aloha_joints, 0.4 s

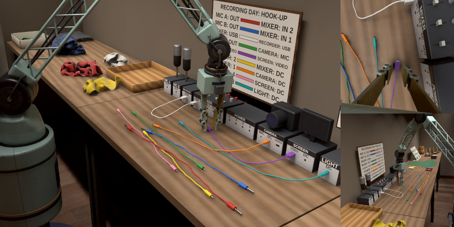R joints 14 37 105 9 40 -106, 759 -147 27, 1 11 -99, 100 -10 0, 32. Torso joints 21. Base. Camera 106 -1404 686, 33 86 -40, 94 -35 1
[0.246, 0.638, 1.836, 0.163, 0.695, -1.846, 0.18, 0.021, 0.000, 0.000, 0.000]

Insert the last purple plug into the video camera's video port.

[0.244, 0.638, 1.837, 0.162, 0.691, -1.845, 0.09, 0.021, 0.000, 0.000, 0.000]
